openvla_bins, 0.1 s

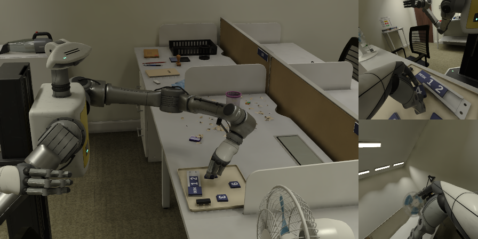R -290 134 1148, 91 3 42, 42 4 -91, 104, tips 9 -10 133, 25 112 135, 7 113 135, -11 113 131. L 117 206 1775, -36 81 47, 37 -34 86, 13, tips 17 -32 123, 17 -74 124, 7 -48 70, -11 -46 63. Base. Camera 920, 1 -92 -38

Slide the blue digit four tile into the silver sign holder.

128 128 128 128 128 128 255 128 128 128 128 128 128 128 128 128 128 128 128 125 127 131 128 142 133 0 128 128 128 128 128 128 128 128 128 128 128 128 128 128 128
